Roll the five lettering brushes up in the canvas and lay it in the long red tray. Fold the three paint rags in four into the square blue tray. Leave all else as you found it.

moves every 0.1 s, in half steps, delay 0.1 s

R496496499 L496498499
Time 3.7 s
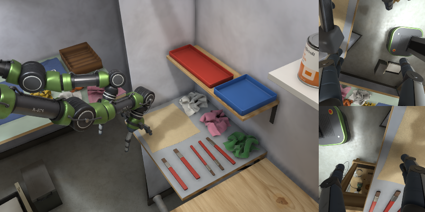C539 R454759506500600500568500574126t500425646i512574647m488574647e411673459 L425742519500600500433500426126t500575645i512426647m488426647e356662507

R500496500501498497500 L501496504502502495500
R506496500507494495500 L510492511507506489500
R515494499511490490500 L522488520510512480500
R521492499514486487500 L531484527514516474500
R525492500518484485500 L539482533519520468500
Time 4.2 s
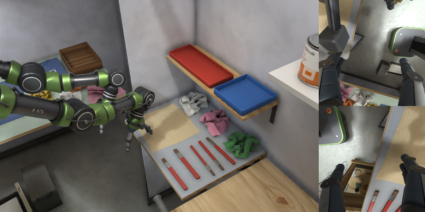C539 R456758506504600505564494577126t500425646i512574647m488574647e409676456 L428740522508600504429509430126t500575645i512426647m488426647e355664506

R528492501518482485500 L543480538520522466500
R530494500519482483500 L543480538522522465500
R530492500517482483500 L543478538520524466500
R529492498517480483500 L540478537520524466500
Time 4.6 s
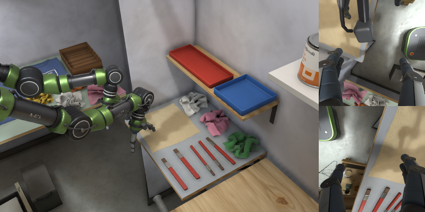C539 R461758507510598514556482581126t500425646i512574647m488574647e406680451 L435738527525596512425527439126t500575645i512426647m488426647e351669505

R527490497517480483500 L542474534522526467500
R525490493517478483500 L538474531523526469500
R523490492516478484500 L535470528524528471500
R521488488514476485500 L531466523523530475500
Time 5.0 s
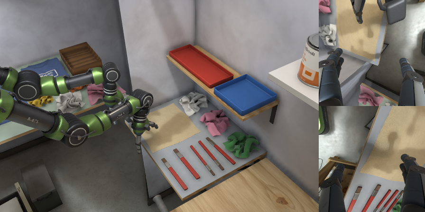C539 R466756507517595525545470584126t500425646i512574647m488574647e403684446 L443734533544588518424547455126t500575645i512426647m488426647e348672505

R521486486511476483500 L528464520524532477500
R516484484509474484500 L527460518527532480500
R513484483507474485500 L522462515528534482500
R510484480505472485500 L519458512528534484500
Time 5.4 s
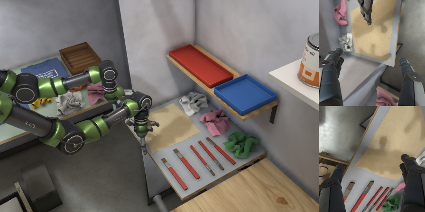C539 R470754505520592534530461587126t500425646i512574647m488574647e400688442 L448728536558579520425561476126t500575645i512426647m488426647e346675503

R508482476504472486500 L517458511527534486500
R506482475502472487500 L513456508528532488500
R505484473500472487500 L511456507530532489500
R503484473498472488500 L506456506531534491500
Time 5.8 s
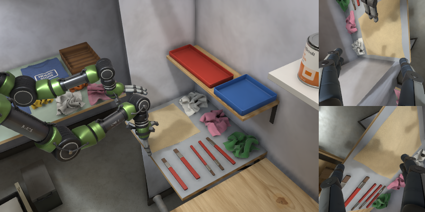C539 R471752501521590539513458590126t500425646i512574647m488574647e396690437 L452722538567571520427569500126t500575645i512426647m488426647e343677502

R500486470496472489500 L504454505531534491500
R498486469496472489500 L499456504532532495500
R495486468494472489500 L497454503532532495500
R492486465492472488500 L494452502534530499500
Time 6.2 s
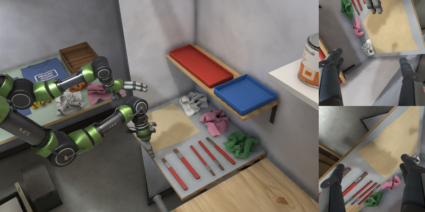C539 R472750496520589541496459591126t500425646i512574647m488574647e393693433 L453715539574565518432569525126t500575645i512426647m488426647e341679501

R492484465490472489500 L490454501534530501500
R489486462490472489500 L488452502535530503500
R489484462488474491500 L484452502535530503500
R485486458487474492500 L480452503535528505500
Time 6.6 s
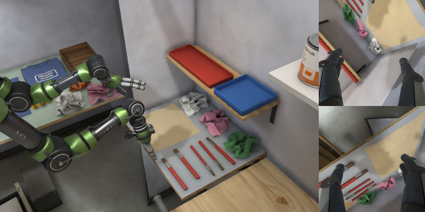C539 R471748491519590539479465591126t500425646i512574647m488574647e389695429 L452707539576562517438562549126t500575645i512426647m488426647e338681499

R485484458486474490500 L477454502536526506500
R484486455484474491500 L475452500539524508500
R484484455484474491500 L472452499537524510500
R482486453483476493500 L470452498537522510500
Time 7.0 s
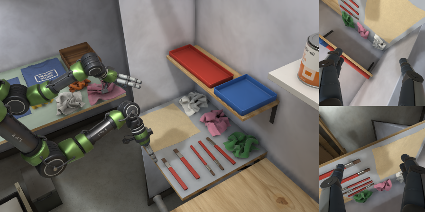C539 R469746484518592535465473590126t500425646i512574647m488574647e385696425 L449700540576562518445548569126t500575645i512426647m488426647e335684497

R479484452481476494500 L468452499538520512500
R477484453481478494500 L465454497539518514500
R475484452479478495500 L463452498539518516500
R475482452479478495500 L461450497539516516500
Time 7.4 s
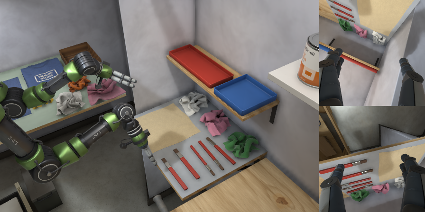C539 R466743475517595527451485586126t500425646i512574647m488574647e380698421 L443691539574563524452525584126t500575645i512426647m488426647e333686495

R474482450477478495500 L456450496540514518500
R473482452477480495500 L454452497538512518500
R473484454479482495500 L454454497538510518500
R475484460482484496500 L459460497533508516500
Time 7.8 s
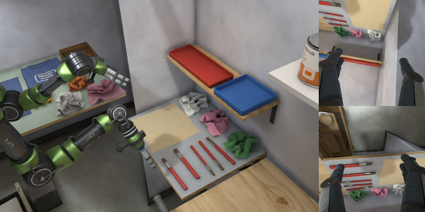C539 R462741467517597517441496580126t500425646i512574647m488574647e375699418 L437684539569565532457501590126t500575645i512426647m488426647e330688492

R480486467484486497500 L465468497526506514500
R486490477489490498500 L474476498518502509500
hold
hold
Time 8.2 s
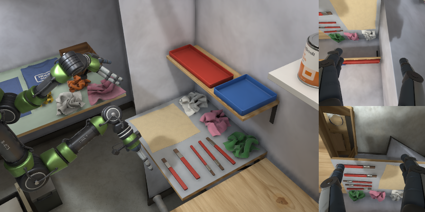C539 R460739463518598511436503577126t500425646i512574647m488574647e372699415 L432680539566565538460488591126t500575645i512426647m488426647e328689491

hold
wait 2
L496498499
R494496500 L493496498
hold
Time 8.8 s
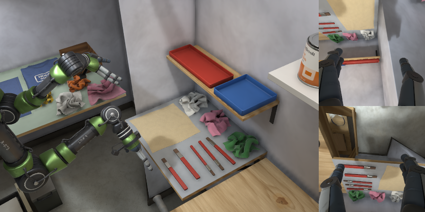C539 R460739462518598511436503576126t500425646i512574647m488574647e372699415 L432679539566565539460487591126t500575645i512426647m488426647e328689491

hold
hold
L496502499501502502500t500499500i500501500m500501500
L494514500500506506500t500491500i500509500m500509500
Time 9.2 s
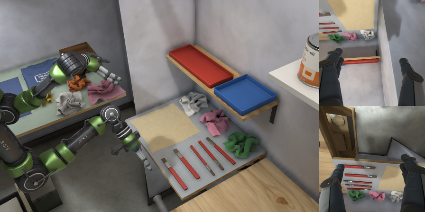C539 R459739462518598511436503576126t500425646i512574647m488574647e372699415 L432679539566565539460487591126t500575645i512426647m488426647e328689491

L491530499501510515500t500488500i500512500m500512500
L488550496500516523500t500489500i500511500m500511500
L487566494500520530500t500489500i500511500m500511500
L487576492499524534500t500489500i500511500m500511500
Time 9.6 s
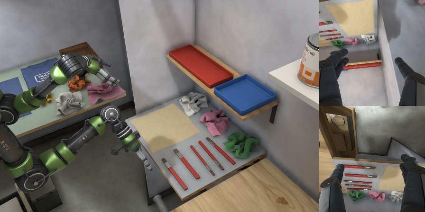C539 R459739462518598511436503576126t500425646i512574647m488574647e372699415 L431686538561571534468483593103t500561646i512440647m488440647e326690491

L485580493498524537500t500489500i500511500m500511500
L485580493498524537500t500489500i500511500m500511500
L485582495498524537500t500489500i500511500m500511500
L487582494498526537500t500489500i500511500m500511500
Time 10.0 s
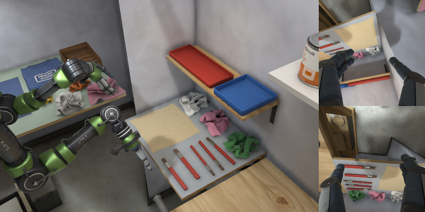C539 R459739462518598511436503576126t500425646i512574647m488574647e372699415 L429700537549583526485479597076t500547646i512454647m488454647e325690492

L489584493497528535500t500497500i500503500m500503500
L492586494497528535500t500485498i500512499m500512499
L494588494497528533500t500497500i500502500m500502500
L498590494497530533500t500484497i500513498m500513498
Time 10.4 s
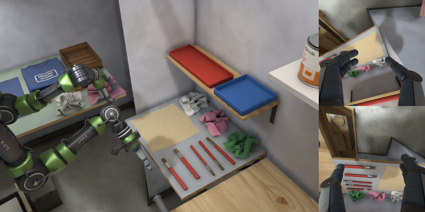C539 R459739462518598511436503576126t500425646i512574647m488574647e372699415 L427716536533593517507480598054t500535645i512464647m488464647e325690492

R497498499 L501592496496530531500t500504500i500498500m500498500
L505594496493530530500
L508594497493532528500t500508501
L508592497493532528500
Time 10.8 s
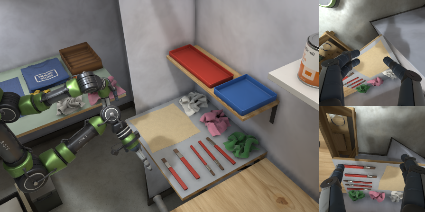C539 R459739462518598511436503576126t500425646i512574647m488574647e372699415 L428729535521597510524485596058t500538645i512463646m488463646e328688494

L508586497494530525500
L506570500495524521500
L504556499496518514500
L502534499498512507500
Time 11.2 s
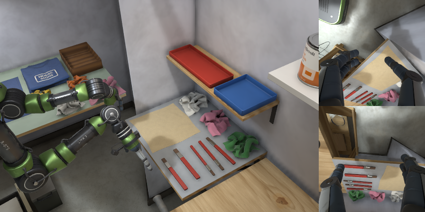C539 R459739462518598511436503576126t500425646i512574647m488574647e372699415 L429742535509599505539492592059t500539645i512462647m488462647e333686496

L499516498499506503500
hold
L498498501500500500500
hold
hold
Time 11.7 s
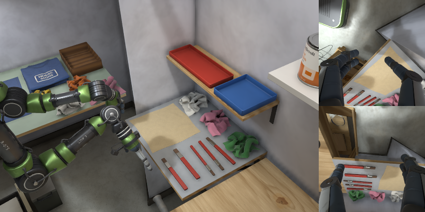C539 R459739462518598511436503576126t500425646i512574647m488574647e372699415 L430744535508600504542493591059t500539645i512462647m488462647e333685496

hold
L496498499
R494498500 L494498500 B501500500
R492498501 L491498499 B502499499
R490498501 L487498500 B503498498
R488498502 L485498501 B504498498
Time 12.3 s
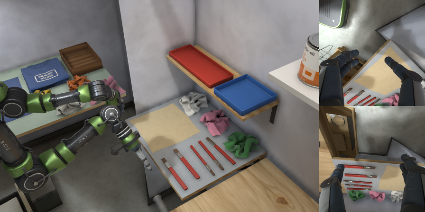C539 R460739462518598511436503577126t500425646i512574647m488574647e372699415 L430744535508600504542493590059t500539645i512462647m488462647e334685496

R485498501 L483500500500498500500 B505498498
R482498502500498500500 L478500499 B506497497
R477498502 L473500501 B507497496
R475498502 L470498500500498500500 B508496496
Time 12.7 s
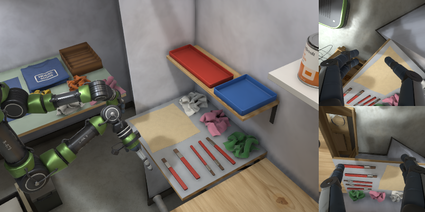C539 R460739462518598511436503577126t500425646i512574647m488574647e373699415 L430744535508600504542493590059t500539645i512462647m488462647e334687497

R473498503500498500500 L468498500 B508496495
R472498504 L464498500500498500500 B509495495
R471500502500496500500 L464498500500496500500 B510495494
R467498503 L458500500 B511495494
